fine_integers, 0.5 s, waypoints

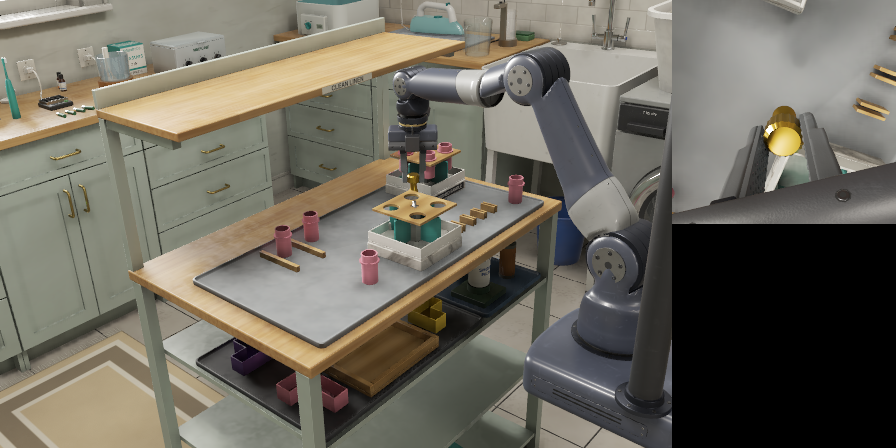R 612 -88 122, 0 0 -100, -79 -62 0, 29. Base. Camera -414 1158 761, 65 -63 -42, -71 -70 -5
61235,-8784,12245,28233,-13717,29,2863,0,0,0

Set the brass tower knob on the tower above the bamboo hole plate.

55578,-1949,17728,31050,-5150,38,1881,-7,-1,1
